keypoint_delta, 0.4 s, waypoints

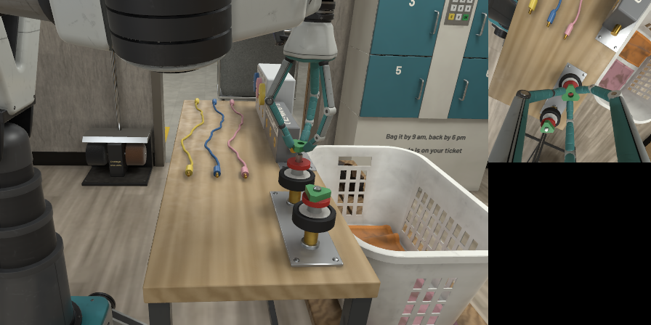R 109 248 657, -1 100 -1, 100 1 8, 22, tips 0 -15 199, 17 10 199, -15 10 199. Camera 379, 2 41 91, 100 -4 0

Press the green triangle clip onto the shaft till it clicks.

R500500500518500503489500501t500515495i481488492m520487492
